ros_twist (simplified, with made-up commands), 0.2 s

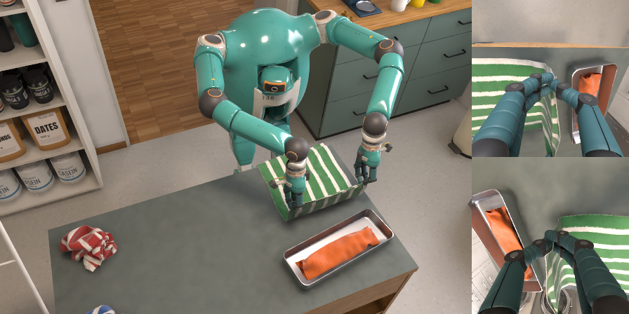R 617 -148 979, 14 0 -99, -99 1 -14, 0, tips 0 -3 145, 12 -1 145, -12 5 148. L 607 118 980, 16 0 -99, 99 -2 16, 0, tips 0 6 145, 12 -3 146, -12 -4 146. Base. Camera 1280 -576 2101, -62 22 -76, 34 94 -1

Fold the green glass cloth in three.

right_twist: {linear: {x: -0.025, y: -0.001, z: -0.056}, angular: {x: 0.00, y: -0.08, z: 0.00}}
right_gripper: {position: 0.001}
right_thumb: {thumb_x: 0.000, thumb_y: 0.000, thumb_z: 0.000}
right_index: {index_x: 0.000, index_y: 0.000, index_z: 0.000}
right_middle: {middle_x: 0.000, middle_y: 0.000, middle_z: 0.000}
left_twist: {linear: {x: -0.028, y: 0.002, z: -0.052}, angular: {x: 0.00, y: -0.07, z: 0.00}}
left_gripper: {position: 0.000}
left_thumb: {thumb_x: 0.000, thumb_y: 0.000, thumb_z: 0.000}
left_index: {index_x: 0.000, index_y: 0.000, index_z: 0.000}
left_middle: {middle_x: 0.000, middle_y: 0.000, middle_z: 0.000}
cmd_vel: {linear: {x: 0.000, y: 0.000}, angular: {z: 0.00}}
